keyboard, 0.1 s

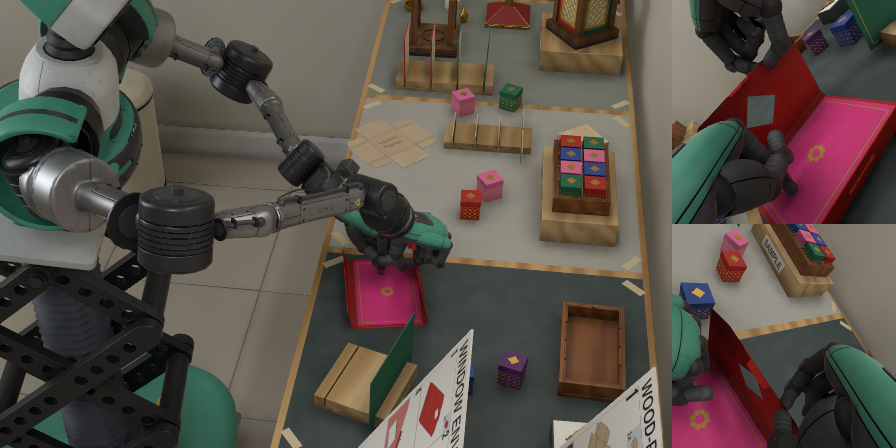R 105 1174 1340, -5 100 1, 88 4 47, 0, tips 18 38 106, 19 54 109, 6 44 63, -10 42 57, -22 41 52. L 49 1247 1428, 23 97 -12, -87 26 42, 0, tips 36 -82 88, 17 -48 125, 6 -44 74, -10 -40 66, -22 -38 60. Base. Camera 1262, -1 63 78, 100 2 0

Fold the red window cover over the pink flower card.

R> a4 f1
